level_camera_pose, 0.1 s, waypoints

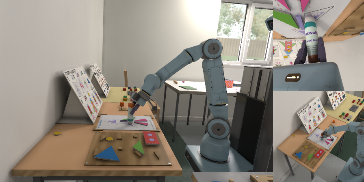R -7 279 866, -54 82 -21, 41 3 -91, 28. Base. Camera 349, 1 19 98, 100 -6 0
R498570467446582479541503409028 B500500500

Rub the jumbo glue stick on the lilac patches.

R496570466446581478541503409000 B499500500
